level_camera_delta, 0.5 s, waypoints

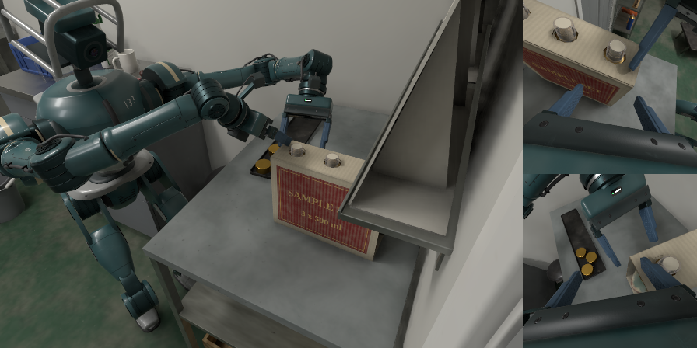R -11 434 697, 50 70 50, 72 -2 -69, 105. L 69 475 696, -24 71 -66, -94 1 34, 91. Base. Camera 656, -4 63 78, 100 6 0

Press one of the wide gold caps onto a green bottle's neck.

R500503500500500501500 L448555589502524500475 B500500500
